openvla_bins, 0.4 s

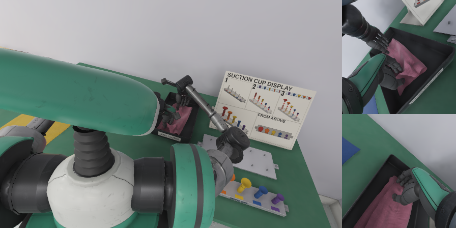R 45 -46 955, -15 80 59, 27 -54 80, 35, tips 15 22 124, 21 71 125, 4 71 125, -12 72 121, -28 74 109. L -17 50 831, -11 73 67, -57 51 -65, 23, tips 15 -28 125, 21 -66 126, 4 -66 125, -12 -66 122, -28 -68 109. Base. Camera 619, 11 -74 -67

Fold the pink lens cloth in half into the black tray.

128 128 128 128 128 128 96 128 128 128 128 128 128 128 128 128 128 128 128 128 128 128 127 128 125 128 128 128 66 128 128 128 128 128 128 128 128 128 128 128 128 128 127 127 128 128 128
